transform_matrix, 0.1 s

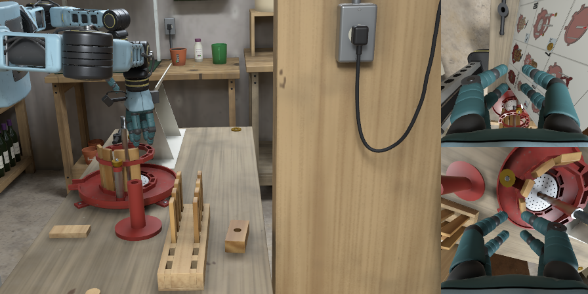R 404 -72 181, -1 4 -100, -22 97 4, 20, tips 19 -18 131, 19 18 131, -19 17 131, -19 -17 131. L 362 340 230, 0 0 -100, 100 -1 0, 21, tips 18 19 131, 19 -18 131, -19 -19 131, -19 19 131. Base. Camera 387 -1365 596, 16 93 -33, 98 -18 -3
right matrix: -0.975 -0.221 -0.008 0.404 -0.222 0.974 0.036 -0.072 -0.001 0.037 -0.999 0.181; gripper: 0.020; thumb: 0.019 -0.018 0.131; index: 0.019 0.018 0.131; middle: -0.019 0.017 0.131; ring: -0.019 -0.017 0.131
left matrix: 0.013 1.000 0.000 0.362 1.000 -0.013 -0.001 0.340 -0.001 0.000 -1.000 0.230; gripper: 0.021; thumb: 0.018 0.019 0.131; index: 0.019 -0.018 0.131; middle: -0.019 -0.019 0.131; ring: -0.019 0.019 0.131
base: 0.000 0.000 0.000

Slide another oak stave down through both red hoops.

right matrix: -0.997 0.081 0.002 0.417 0.081 0.996 0.028 -0.122 0.000 0.028 -1.000 0.217; index: 0.019 0.019 0.131
left matrix: 0.013 1.000 0.000 0.362 1.000 -0.013 0.001 0.339 0.001 0.000 -1.000 0.231; gripper: 0.022; index: 0.019 -0.019 0.131; ring: -0.019 0.020 0.131
